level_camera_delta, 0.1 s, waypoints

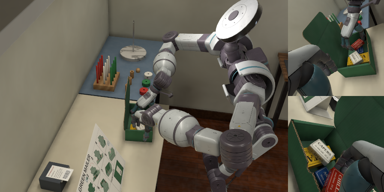R 40 1382 1657, -10 99 11, -85 -3 -53, 65, tips 22 15 153, 29 100 155, 7 100 154. L 27 1255 1374, -11 99 5, 42 9 -90, 84, tips 21 -5 153, 30 -110 155, 6 -110 155. Base. Camera 2243, 2 60 80, 100 -3 0

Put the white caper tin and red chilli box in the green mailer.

R501506500500500500485t501511499i500494500m499497499 L500500500500500501501t500500500i500499500m500500500 B500500500
